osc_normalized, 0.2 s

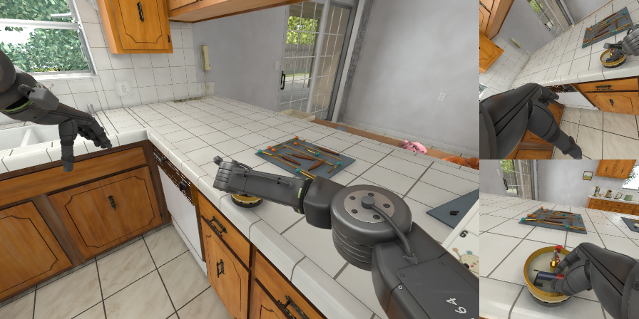R 688 69 58, 45 31 -84, 57 -82 0, 1, tips 11 29 104, 14 50 106, 6 37 54, -8 34 49, -17 32 46. L 466 361 287, 0 0 -100, -100 0 0, 81, tips 13 10 103, 18 -89 104, 3 -90 105, -11 -90 102, -24 -88 86. Base. Head 7 29. Camera 144 14 473, 87 11 -48, 12 -99 0

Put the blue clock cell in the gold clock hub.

[0.013, 0.009, -0.022, 0.001, 0.014, 0.007, 1.00, 0.000, 0.000, 0.000, 0.000, 0.000, 0.000, 0.000, 0.000, 0.000, 0.000, 0.000, 0.000, 0.000, 0.000, 0.000, 0.000, 0.000, 0.000, 0.000, 0.000, 0.000, -1.00, 0.000, 0.000, 0.000, 0.000, 0.000, 0.000, 0.000, 0.000, 0.000, 0.000, 0.000, 0.000, 0.000, 0.000, 0.000, 0.000, 0.000, 0.000, 0.000, 0.000]
